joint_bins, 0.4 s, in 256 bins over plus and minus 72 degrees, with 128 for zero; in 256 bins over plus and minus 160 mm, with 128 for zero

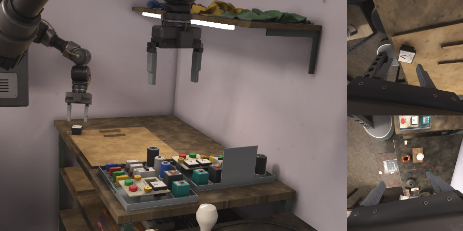R joints 153 46 -147 97 -83 38 -163, 461 -477 448, 0 0 -100, 97 26 0, 110. L joints 78 80 -106 103 -63 10 3, 340 495 80, -9 -29 -95, 95 -31 0, 62. Torso joints 843. Camera 128 -1478 628, 31 92 -25, 95 -30 7

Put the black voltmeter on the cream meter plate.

128 128 128 128 128 128 128 255 125 127 127 126 131 127 127 143 128
